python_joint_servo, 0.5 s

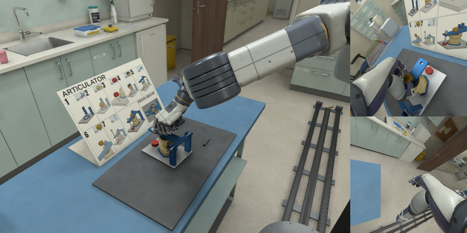R joints 106 15 -74 86 -111 99 -113, 582 1 538, 0 0 -100, 100 0 0, 96, tips 15 -12 123, 21 106 124, 4 106 125, -13 107 122, -28 104 102. L joints -12 77 -18 109 34 -88 128, 347 554 100, 0 0 -100, 10 -100 0, 10, tips 17 -28 106, 18 -64 107, 6 -43 64, -10 -41 57, -21 -40 52. Torso joints 876. Base. Camera -317 792 630, 78 -32 -54, -38 -92 0
right.servo_j([1.852, 0.270, -1.287, 1.510, -1.936, 1.719, -1.980])
right.gripper.move(0.096)
right.move_thumb(0.015, -0.012, 0.123)
right.move_index(0.021, 0.106, 0.124)
right.move_middle(0.004, 0.106, 0.125)
right.move_ring(-0.013, 0.107, 0.122)
right.move_little(-0.028, 0.104, 0.102)
left.servo_j([-0.213, 1.335, -0.315, 1.902, 0.600, -1.532, 2.228])
left.gripper.move(0.010)
left.move_thumb(0.017, -0.028, 0.106)
left.move_index(0.018, -0.064, 0.107)
left.move_middle(0.006, -0.043, 0.064)
left.move_ring(-0.010, -0.041, 0.057)
left.move_little(-0.021, -0.040, 0.052)
torso.move(0.876)
base.move(0.000, 0.000, 0.000)

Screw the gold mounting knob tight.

right.servo_j([1.852, 0.269, -1.288, 1.508, -1.936, 1.720, -1.980])
left.servo_j([-0.466, 1.792, -0.526, 1.978, 0.271, -0.769, 2.253])
left.gripper.move(0.000)
left.move_thumb(0.020, -0.049, 0.096)
left.move_index(0.022, -0.043, 0.095)
left.move_middle(0.006, -0.045, 0.063)
left.move_ring(-0.011, -0.042, 0.056)
left.move_little(-0.021, -0.041, 0.051)
